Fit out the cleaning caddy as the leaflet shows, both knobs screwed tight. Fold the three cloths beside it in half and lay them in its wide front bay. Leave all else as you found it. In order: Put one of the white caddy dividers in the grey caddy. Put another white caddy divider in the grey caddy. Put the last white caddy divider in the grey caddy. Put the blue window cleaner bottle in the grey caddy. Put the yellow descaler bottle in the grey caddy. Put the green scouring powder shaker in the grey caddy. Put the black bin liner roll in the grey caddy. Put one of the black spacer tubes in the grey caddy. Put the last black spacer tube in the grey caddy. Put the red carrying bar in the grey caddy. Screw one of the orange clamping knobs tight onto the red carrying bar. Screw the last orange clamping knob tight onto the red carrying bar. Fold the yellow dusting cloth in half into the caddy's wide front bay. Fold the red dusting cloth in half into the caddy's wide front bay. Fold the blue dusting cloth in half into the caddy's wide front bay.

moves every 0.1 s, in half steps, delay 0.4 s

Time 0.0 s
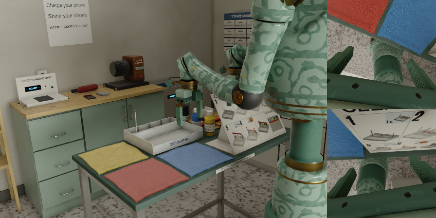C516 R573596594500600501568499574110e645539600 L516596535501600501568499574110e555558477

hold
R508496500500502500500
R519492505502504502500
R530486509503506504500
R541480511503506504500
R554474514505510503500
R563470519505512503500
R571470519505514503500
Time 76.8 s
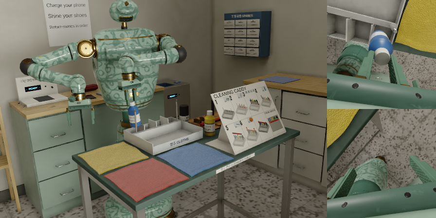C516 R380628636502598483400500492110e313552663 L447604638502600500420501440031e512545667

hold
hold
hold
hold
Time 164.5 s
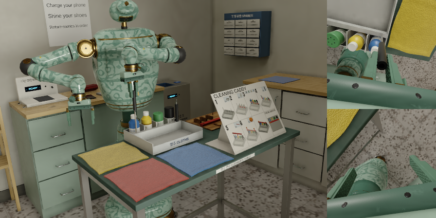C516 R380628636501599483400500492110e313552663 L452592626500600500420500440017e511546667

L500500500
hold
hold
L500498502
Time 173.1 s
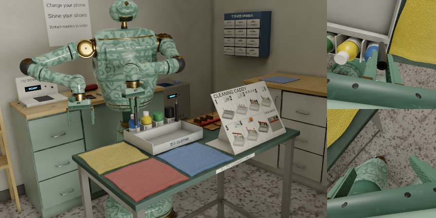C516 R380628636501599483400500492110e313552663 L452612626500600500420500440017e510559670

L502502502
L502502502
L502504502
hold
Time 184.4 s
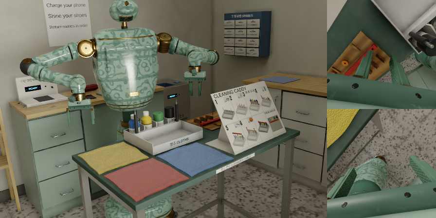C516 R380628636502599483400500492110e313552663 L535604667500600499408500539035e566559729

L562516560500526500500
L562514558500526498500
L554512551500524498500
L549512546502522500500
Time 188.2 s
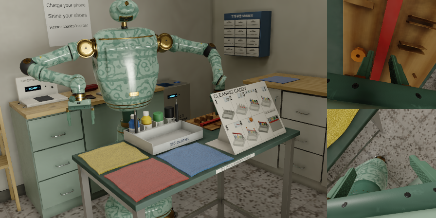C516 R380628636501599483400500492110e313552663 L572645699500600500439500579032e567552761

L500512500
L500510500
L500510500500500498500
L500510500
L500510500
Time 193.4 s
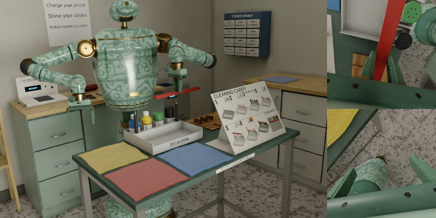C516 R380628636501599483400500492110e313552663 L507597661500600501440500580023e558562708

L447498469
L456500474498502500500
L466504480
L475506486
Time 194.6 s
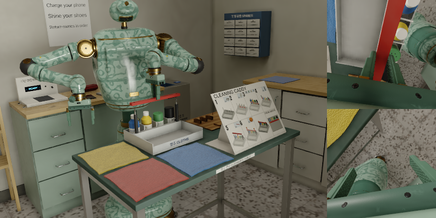C516 R380628636501599483400500492110e313552663 L479601645500600500440500580023e537565685

hold
hold
L500502502
L500506502
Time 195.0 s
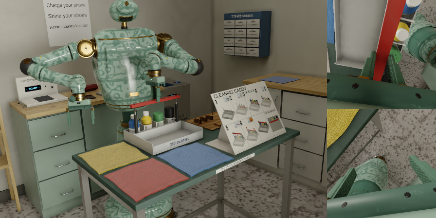C516 R380628636501599483400500492110e313552663 L479603645500600500440500580023e537567686

L500506500
L500506500
L500506500
L500506502
L500506502
L500506502
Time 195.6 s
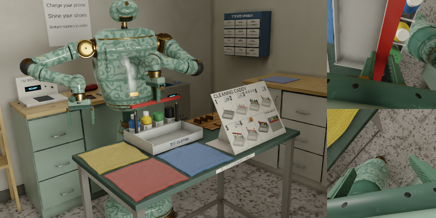C516 R380628636501599483400500492110e313552663 L479604645500600500440500580023e537568686

L500506500
L498506500
L498508500
L500508502
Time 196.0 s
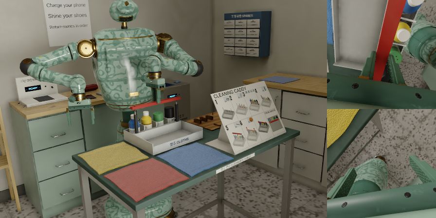C516 R380628636501599483400500492110e313552663 L479606645500600500440500580023e536569687

L500506502
L500506500
L500506500
L500506500
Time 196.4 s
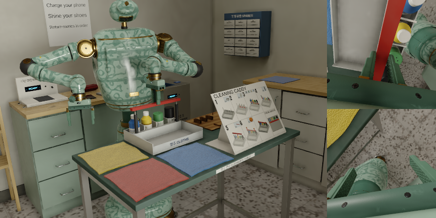C516 R380628636501599483400500492110e313552663 L479607645500600500440500580023e536570687

L500508502
L500508502
L500506500e494512503
L500506500
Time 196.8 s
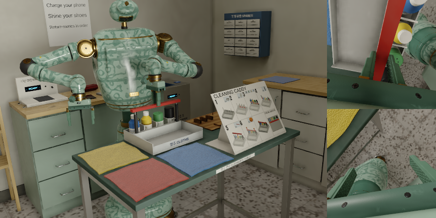C516 R380628636501599483400500492110e313552663 L479609645500600500440500580023e536571688

L500508502
L500508502
L500506500
L500508500
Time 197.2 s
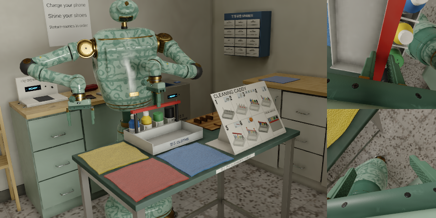C516 R380628636501599483400500492110e313552663 L479611645500600500440500580023e535573689

L500510500
L500498500500500500500
hold
hold
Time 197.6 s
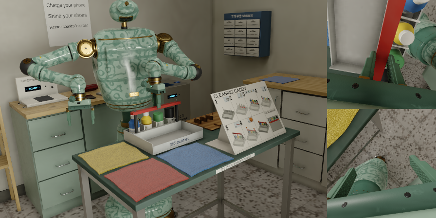C516 R380628636501598483400500492110e313552663 L479612646501600500440500580023e534574689

L500500502
hold
hold
L500498500500500500515
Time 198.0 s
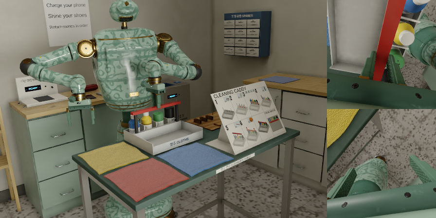C516 R380628636501599483400500492110e313552663 L479612645501600500440500580023e535574688

L500500500498500500500
hold
hold
L500496500
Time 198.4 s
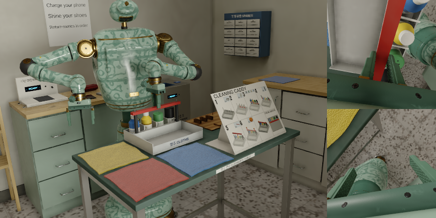C516 R380628636501599483400500492110e313552663 L479612646501600500440500580023e535574689

L500486500
L500474502
L500464502500500502500
L500460502500500502512
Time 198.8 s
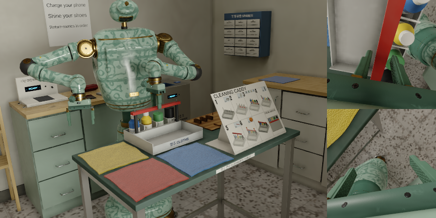C516 R380628636501599483400500492110e313552663 L479612645500600500440501580038e535575689

L504466501
L509474504502498500500
L514482508502492500500
L520488508500488500500e518492511
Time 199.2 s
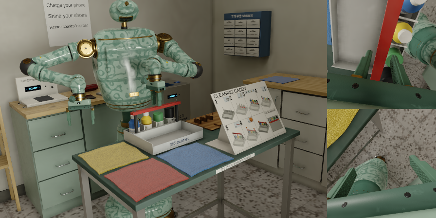C516 R380628636501599483400500492110e313552663 L480608646500600500440500580038e536570687

L530496511500484500500e522500520
L539500515500480500500
L551500521500476500500
L561502523500472500500
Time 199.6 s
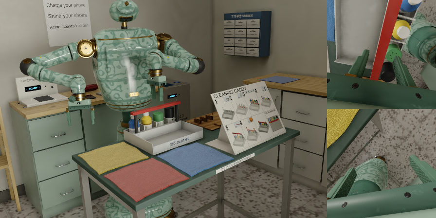C516 R380628636501599483400500492110e313552663 L481602646500600500438500579050e539565686

L570502526500468500500e546498552
L572504527500466500500
L573504529500466500500
L573504529502466500500
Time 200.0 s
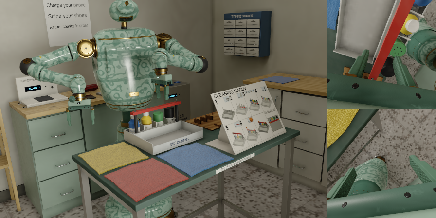C516 R380628636501599483400500492110e313552663 L489601649500600500428500569050e545564692

L573504529502466500500
L573506529500466500500e531496565
L571508529500466500500
L571510531500466500500
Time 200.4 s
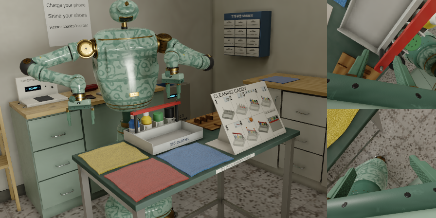C516 R380628636501599483400500492110e313552663 L504602654500600500413500550050e555563704

L572512535500468500500
L576516539500470500500
L577520541502472500500
L577522541502474500500
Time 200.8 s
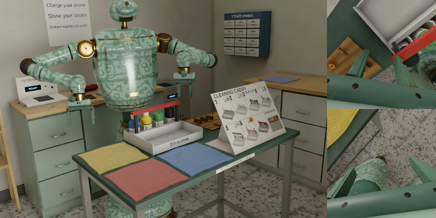C516 R380628636502599483400500492110e313552663 L520604660499600500404499526050e563561717

L577524542500474500500
L576526545500474498500
L576526545500474498500
L576526545500472500500
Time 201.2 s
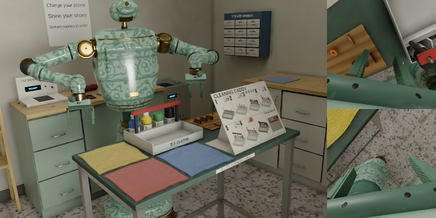C516 R380628636502599483400500492110e313552663 L536607667499600500400499504050e567559732

L574526545500472500500
L571526544500474500500
L569524540500476498500
L562522537500478498500
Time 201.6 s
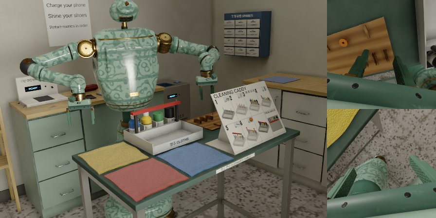C516 R380628636501599483400500492110e313552663 L552613676499600500401500485050e569554746

L553520533500482500500
L546518528500484500500
L539518523500484500500
L532522520500486500500
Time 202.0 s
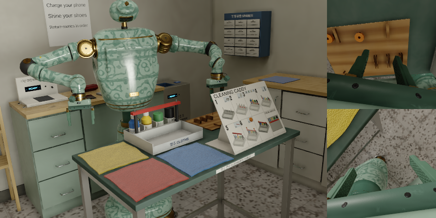C516 R380628636501599483400500492110e313552663 L567618685499600500406499466050e569548756

L523526514500490498500
L516530511
L509536506
L505542503500500500500
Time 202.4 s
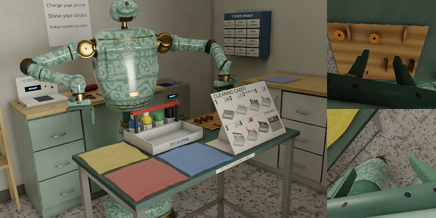C516 R380628636501599483400500492110e313552663 L578623691499600500411499454050e569545759

L500546502
L500546500
L500540500
L498532500
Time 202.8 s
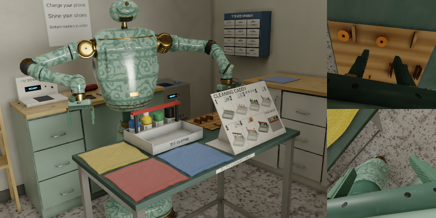C516 R380628636501599483400500492110e313552663 L582629693500600500413500450050e569547759

L500522502
L500514500
L500506500
L500502500
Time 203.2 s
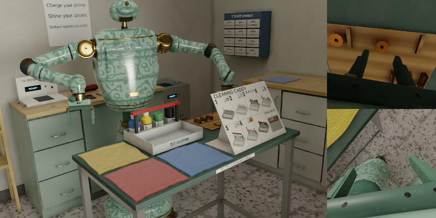C516 R380628636501599483400500492110e313552663 L582639693499600500413500450050e568552757

hold
hold
hold
L500502500
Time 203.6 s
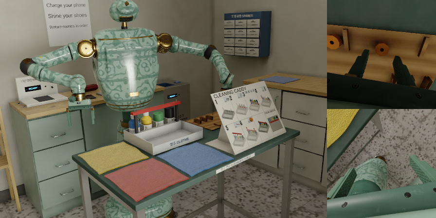C516 R380628636501599483400500492110e313552663 L582642693500600500413500450050e568554756

L502508498
L501512496
L501512496
L502510498
L500510500
L500510500
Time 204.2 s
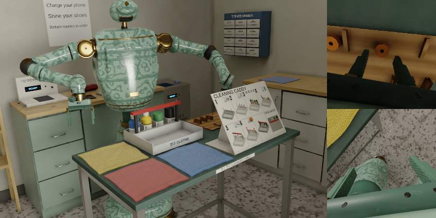C516 R380628636501599483400500492110e313552663 L582644693500600500413500450050e568555756

L500512500
L500512500
L500512500
L500510502
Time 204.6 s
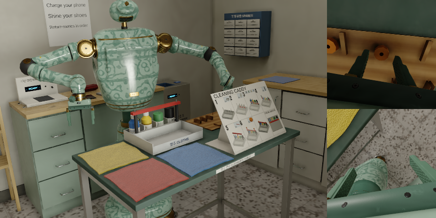C516 R380628636501599483400500492110e313552663 L582646692500600500413500450050e567557755

L500510502
L500508500
hold
hold
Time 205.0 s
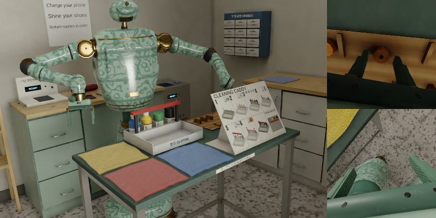C516 R380628636501599483400500492110e313552663 L582649692500600500413500450050e567558754

L498498500500500500460
L498498500500500500460
L500500500500500500468
hold
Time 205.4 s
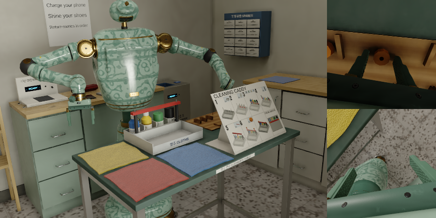C516 R380628636501599483400500492110e313552663 L582650692500600500413500450050e567559753

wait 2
L500486500
L500470502
L500454502
L498444502
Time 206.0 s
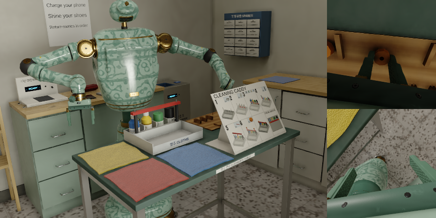C516 R380628636501599483400500492110e313552663 L582650692500600500413500450029e567559753

L500436500
L500434500500500500500
L496438499
L491444498
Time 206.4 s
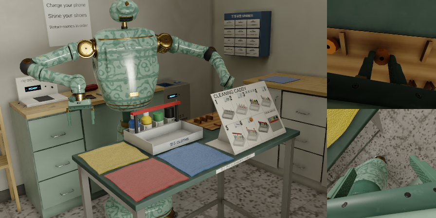C516 R380628636501599483400500492110e313552663 L582645692500600500413500450029e568556755

L487450494
L480454492
L473460489500498500500
L464462484
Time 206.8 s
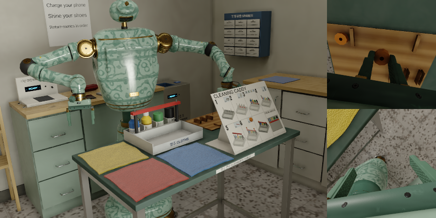C516 R380628636501599483400500492110e313552663 L582631692500600500413500450029e569549758

L456462480500498500500
L449462477500496500500
L438460473
L431456470500496502500
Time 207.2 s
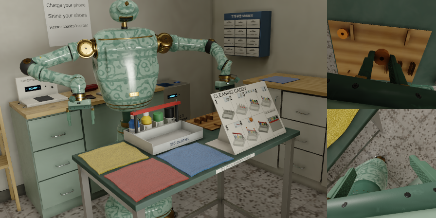C516 R380628636501599483400500492110e313552663 L578621691500600500414500450029e569545760

L431454470
L431452468500496500500
L431454468500496500500
L429456469498496502500
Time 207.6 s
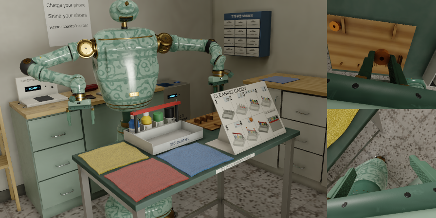C516 R380628636501599483400500492110e313552663 L567613686501600500415501448029e569545758

L425462471500496502500
L423466472500496500500
L421472472500496500500
L418478473
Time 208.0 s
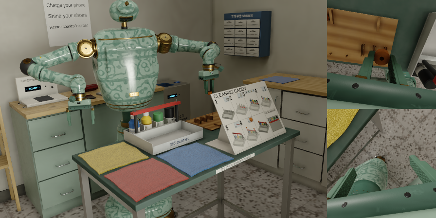C516 R380628636501599483400500492110e313552663 L552603680501600500416501445029e570549750

L420488476500498502500
L423494480500496502500
L428498483e484512438
L436498484498498500500
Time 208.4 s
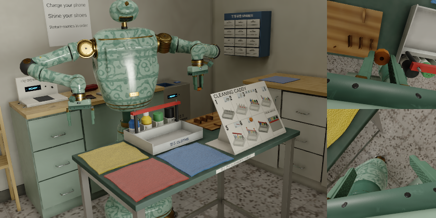C516 R380628636501599483400500492110e313552663 L536596674501600500418500443029e570552737

L446500486
L451498489
L460498491
L468500494500498502500
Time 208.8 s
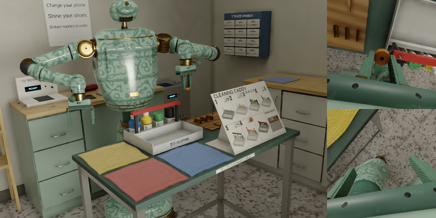C516 R380628636501599483400500492110e313552663 L520594670500600500419500441029e567553723

L478500494
L485500497
hold
hold
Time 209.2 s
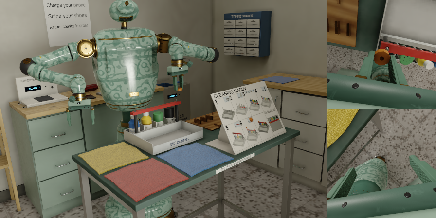C516 R380628636501599483400500492110e313552663 L509594667501600500419500441029e563554713

L500498500
hold
L500500500
L500510500
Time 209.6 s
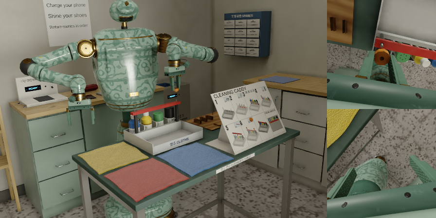C516 R380628636501599483400500492110e313552663 L506594666500600500420500440029e562554710

L500520500
L502526500e495526505
L502526500e495528507
L502524500e495522507
L500520500e495516505
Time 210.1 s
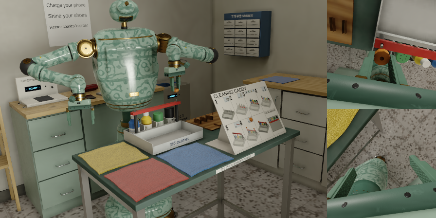C516 R380628636501599483400500492110e313552663 L506596666500600500420500440029e562554710

L500514500
L500510500
hold
hold
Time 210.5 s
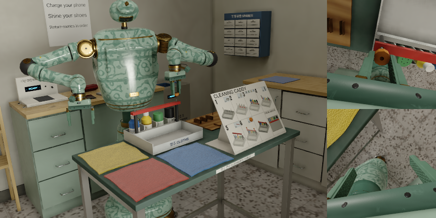C516 R380628635501598483400500492110e313552663 L506601666500600500420500440029e561559712

hold
hold
hold
L500502500
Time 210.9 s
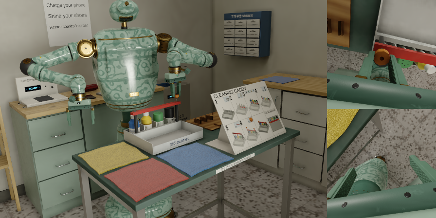C516 R380628636501599483400500492110e313552663 L506603666500600500420500440029e561561712

L500504500
L500506500
L500506500
L500506502
L500506502
L500506500
L500506500
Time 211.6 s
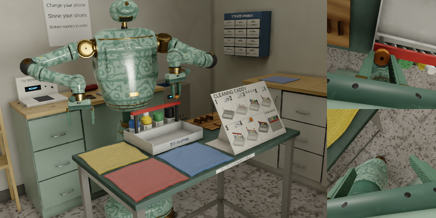C516 R380628636501599483400500492110e313552663 L506604666500600500420500440029e560562712

L500508500
L500498500
hold
hold
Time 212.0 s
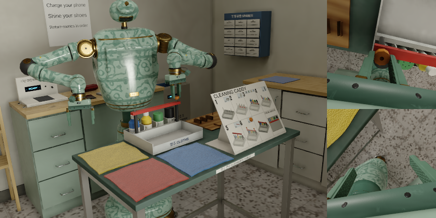C516 R380628636501599483400500492110e313552663 L506605666500600500420500440029e560563713

hold
hold
hold
hold
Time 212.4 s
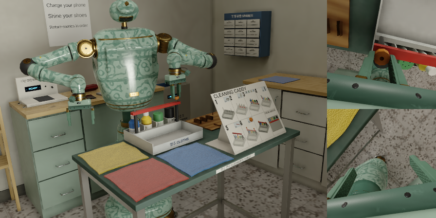C516 R380628636501599483400500492110e313552663 L506605666500600500420500440029e560562713

L500502502
L500504500
L500506500
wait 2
L500500500
L500502500
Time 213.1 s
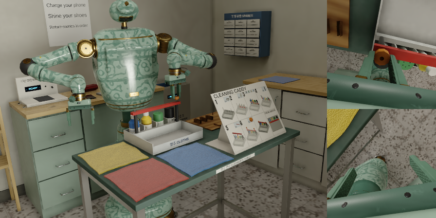C516 R380628636501599483400500492110e313552663 L506606666500600500420500440029e560563713

L500504500
L502504500
L502504500
L500504500
L500504500
